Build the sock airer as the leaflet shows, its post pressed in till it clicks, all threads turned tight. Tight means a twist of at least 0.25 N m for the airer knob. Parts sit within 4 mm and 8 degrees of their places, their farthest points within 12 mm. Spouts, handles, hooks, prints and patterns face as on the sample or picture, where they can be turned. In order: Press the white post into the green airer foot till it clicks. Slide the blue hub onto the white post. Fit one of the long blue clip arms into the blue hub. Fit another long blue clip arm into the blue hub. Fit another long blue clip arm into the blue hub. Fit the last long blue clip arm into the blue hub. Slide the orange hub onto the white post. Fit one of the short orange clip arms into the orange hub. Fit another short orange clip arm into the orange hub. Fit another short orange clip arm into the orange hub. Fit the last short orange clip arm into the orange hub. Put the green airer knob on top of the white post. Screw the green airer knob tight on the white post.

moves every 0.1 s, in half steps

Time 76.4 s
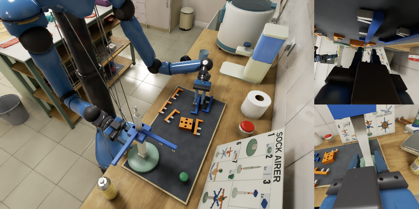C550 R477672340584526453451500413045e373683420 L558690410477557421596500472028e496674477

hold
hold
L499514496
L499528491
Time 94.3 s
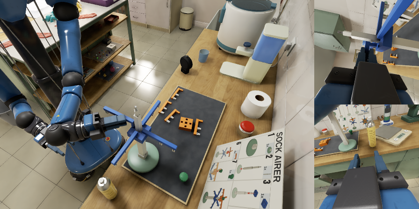C550 R407672333584526453452500413045e302683412 L472631342596500527500600500013e401641404

hold
hold
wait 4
L497500501
hold
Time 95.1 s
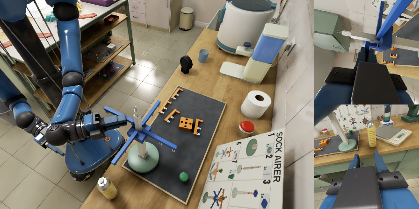C550 R407672333584526453452500413045e302683412 L472631342596500527500600500013e401642404

L498500499
hold
hold
L502504501501500503500
L504510499501500504500
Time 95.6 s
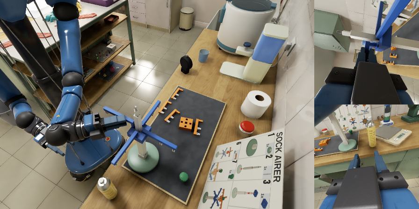C550 R407672333584526453452500413045e302683412 L472632342596500527500600500013e401642404

L504514499
L502516501
L499522502
L499528502501500498500
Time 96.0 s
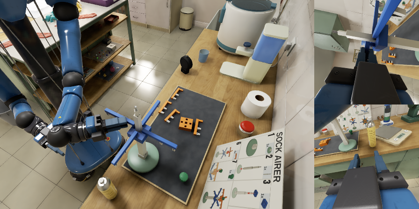C550 R407672333584526453452500413045e302683412 L472635342596501527499600500013e401642405

L500532500500500500500
L502532501499500502500
L502524501
hold
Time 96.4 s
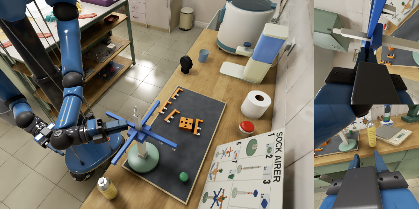C550 R407672333584526453452500413045e302683412 L472639342596498526502600499013e401643405

hold
hold
L500502500
L500498500501500503515
hold
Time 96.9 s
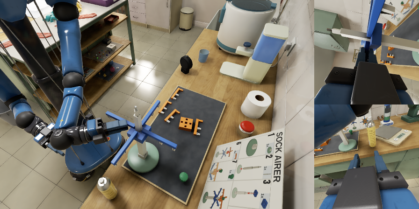C550 R407672333584526453452500413045e302683412 L472639342596499526501600500013e401643405

L500498500
hold
L497498501
L480498495
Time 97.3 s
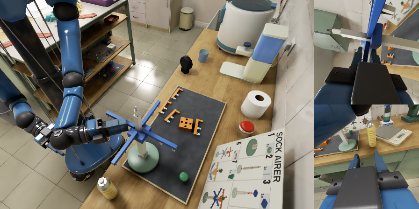C550 R407672333584526453452500413045e302683412 L472639342596499526501600500028e401643405

L463496490497500501500
L452482486487500506500
L453464488475498513500
L483432501463496517500
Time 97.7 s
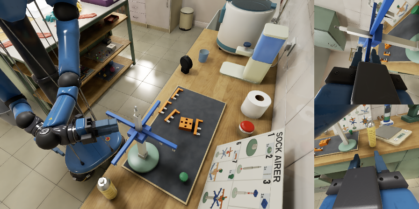C550 R407672332584526453452500413045e302683412 L463635339596507527496599490028e397640403

L520412517455494521540
L554422539457492521540
L578444558462494519540
L591470569465494516540
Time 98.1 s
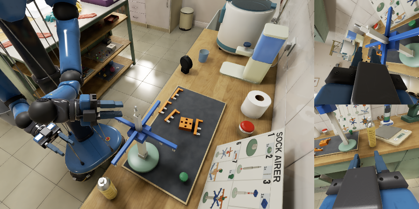C550 R406672332584526453452500412045e302683412 L472618347592530525482589459033e404637402

L596488573468494514540
L597502569470494515539
L598510565470494513500
L600520561470494513500
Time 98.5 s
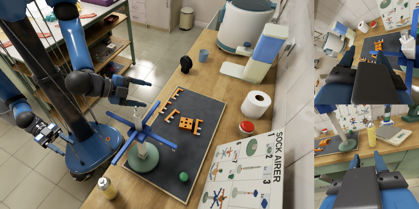C550 R407672333584526453452500412045e302683412 L495618362587546520475574437068e418640409

L600528559470494513500
L599538557470496513500
L596548554470496513500
L590558552471494511500
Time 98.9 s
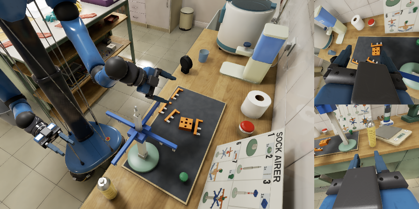C550 R407672333584526453452500412045e302683412 L514625373581557512471557423086e432642418

L581570547471496511500
L571584541471496511500
L559596533471496511500
L542608519471496509500
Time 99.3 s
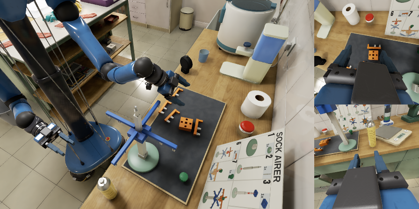C550 R407672333584526453452500413045e302683412 L533645384574567499470533410086e440648430

L527618507474496508500
L515620499474494508500
L509620492475494506500
L506610489477496505500
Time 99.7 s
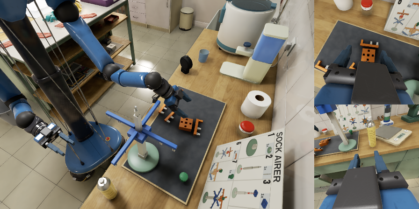C550 R407672333584526453452500413045e302683412 L538672384570570489473512404086e438656438

L505594491481498506500
L504566493486498504500
L502538494491498501500
L499516497
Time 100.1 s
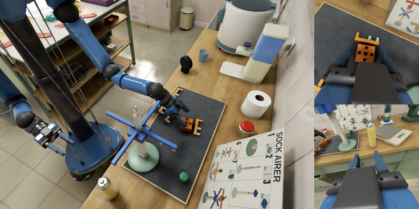C550 R407672333584526453452500413045e302683412 L539687383568571483475501403086e437658441

hold
hold
hold
L500500500
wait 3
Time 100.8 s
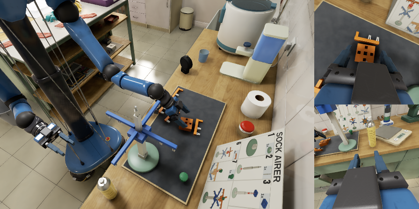C550 R407672333584526453452500413045e302683412 L539688382568571482475500403086e437658441

L503512499
L507526498
L509530499500502500500
L509530499
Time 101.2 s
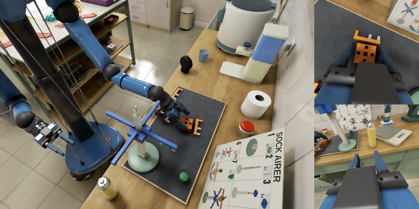C550 R407672333584526453452500413045e302683412 L541693382568571482474500403086e437658441

L507526498
L504520499500500500467
L502510501
L500504500
